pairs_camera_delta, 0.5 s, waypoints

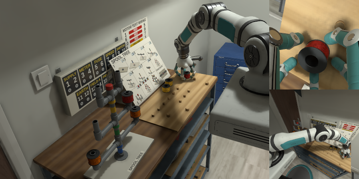R 335 -102 1570, 25 67 70, -86 48 -16, 64, tips 0 -40 146, 38 -12 147, 24 32 147, -24 33 146, -38 -12 147. Base. Camera 767, -10 -86 -50

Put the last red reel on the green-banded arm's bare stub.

position x=+0 y=+0 z=+0 grip=-13 thumb thumb_x=+0 thumb_y=+6 thumb_z=+0 index index_x=-8 index_y=+2 index_z=+0 middle middle_x=-5 middle_y=-7 middle_z=+0 ring ring_x=+4 ring_y=-6 ring_z=+0 little little_x=+7 little_y=+2 little_z=+0 | base forward=+0 left=+0 turn_left=+0.0
